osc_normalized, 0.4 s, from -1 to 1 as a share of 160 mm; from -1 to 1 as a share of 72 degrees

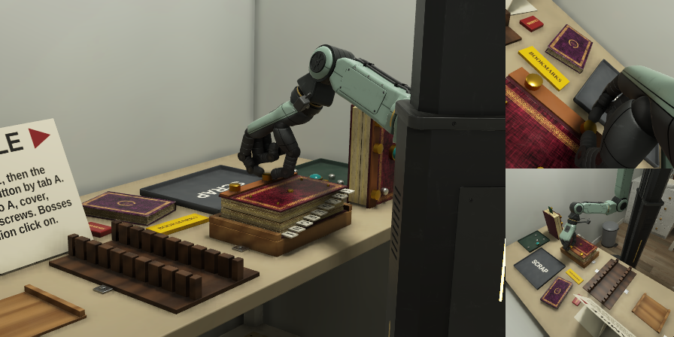R 418 281 90, -1 0 -100, 54 84 0, 5, tips 22 38 128, 24 73 130, 8 52 79, -13 49 71. Base. Camera -1185 340 535, 97 -2 -26, -1 -100 1

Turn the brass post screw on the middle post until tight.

[-0.006, -0.009, 0.003, 0.000, 0.000, -0.333, 1.00, 0.000, 0.000, 0.000, 0.000, 0.000, 0.000, 0.000, 0.009, -0.019, 0.000, 0.005, -0.015, 0.000, 0.000, 0.000]
